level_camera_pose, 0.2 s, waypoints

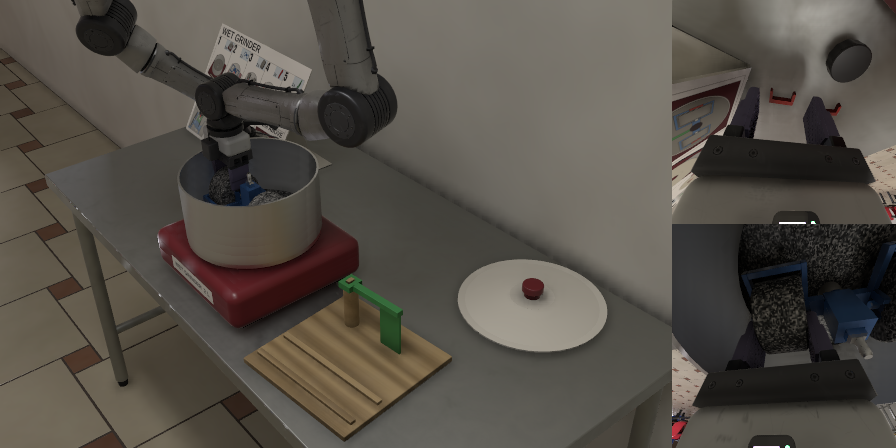R -241 795 1398, 0 100 0, 61 0 -79, 50. L -250 933 1638, 0 100 0, -58 0 -82, 56. Base. Camera 987, -2 55 84, 100 4 0
R440699599500600500561500421050 L438733660500600500442500418056 B500500500

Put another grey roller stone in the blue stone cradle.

R440699600500600499561500421062
